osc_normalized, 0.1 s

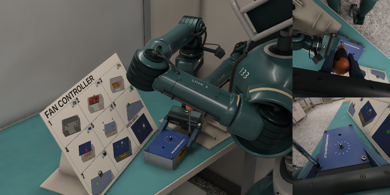R 333 -34 879, 22 89 -39, 97 -24 0, 100. L 286 -53 1057, -2 2 -100, 10 99 2, 33. Base. Camera 42 1240 1783, 25 -83 -49, -96 -28 -2

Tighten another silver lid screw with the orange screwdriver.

[0.000, 0.000, 0.000, 0.000, 0.000, 0.000, -0.64, -0.004, 0.002, 0.019, -0.008, 0.009, 0.023, 1.00, 0.000, 0.000, 0.000]
